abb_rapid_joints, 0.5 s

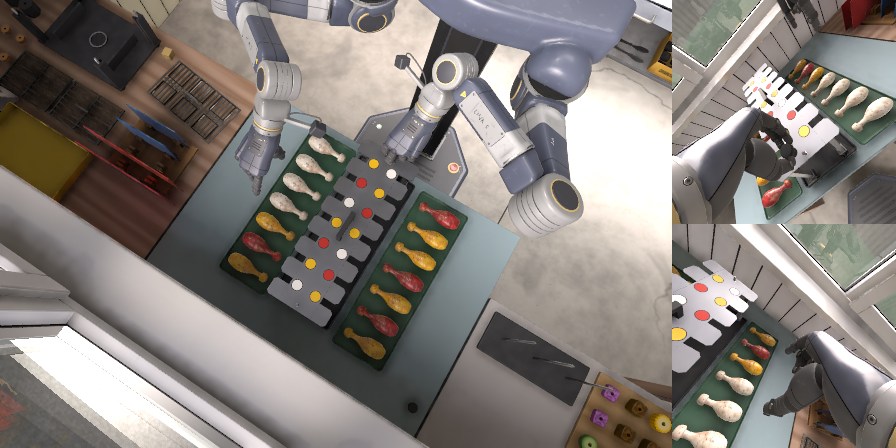R joints 54 99 -70 103 74 -83 50, 518 -209 243, 0 0 -100, 100 -1 0, 59, tips 15 -3 125, 15 97 126, 6 43 74, -10 40 66, -21 39 60. L joints 14 110 -73 128 80 -101 104, 309 4 213, 0 0 -100, -98 18 0, 17, tips 15 -29 124, 24 -61 125, 6 -62 125, -10 -43 56, -22 -42 51. Torso joints 509. Base. Camera 703 85 1135, -18 -12 -98, -52 85 0
T_ROB_R: MoveAbsJ [53.9,98.7,-70.3,102.6,74.4,-83.4,49.9], vmax, fine, tool0;
T_ROB_R: g_MoveTo 58.6;
T_ROB_R: Set_thumb [14.9,-3.4,124.7];
T_ROB_R: Set_index [15.1,97.2,125.6];
T_ROB_R: Set_middle [6.2,43.4,73.8];
T_ROB_R: Set_ring [-9.7,40.5,66.2];
T_ROB_R: Set_little [-21.0,38.7,59.9];
T_ROB_L: MoveAbsJ [13.9,109.7,-72.5,128.4,80.0,-101.2,103.5], vmax, fine, tool0;
T_ROB_L: g_MoveTo 17.2;
T_ROB_L: Set_thumb [14.7,-29.4,124.1];
T_ROB_L: Set_index [23.9,-61.2,125.0];
T_ROB_L: Set_middle [6.0,-61.9,125.4];
T_ROB_L: Set_ring [-9.9,-43.2,55.7];
T_ROB_L: Set_little [-21.8,-41.7,50.8];
Set_torso [509.0];
Set_base [0.0,0.0,0.0];

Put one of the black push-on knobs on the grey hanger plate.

T_ROB_R: MoveAbsJ [54.0,98.7,-70.2,102.7,74.5,-83.5,49.9], vmax, fine, tool0;
T_ROB_R: g_MoveTo 58.3;
T_ROB_R: Set_thumb [14.9,-3.0,124.7];
T_ROB_R: Set_index [15.2,97.8,125.4];
T_ROB_R: Set_middle [6.2,43.2,73.0];
T_ROB_R: Set_ring [-9.7,40.6,66.2];
T_ROB_R: Set_little [-20.7,38.6,59.8];
T_ROB_L: MoveAbsJ [10.7,109.6,-74.7,127.3,79.2,-101.1,105.5], vmax, fine, tool0;
T_ROB_L: g_MoveTo 2.2;
T_ROB_L: Set_thumb [15.4,-42.6,120.7];
T_ROB_L: Set_index [22.7,-54.8,123.0];
T_ROB_L: Set_middle [6.3,-55.3,122.1];
T_ROB_L: Set_ring [-10.1,-43.5,55.6];
T_ROB_L: Set_little [-21.4,-41.7,50.7];
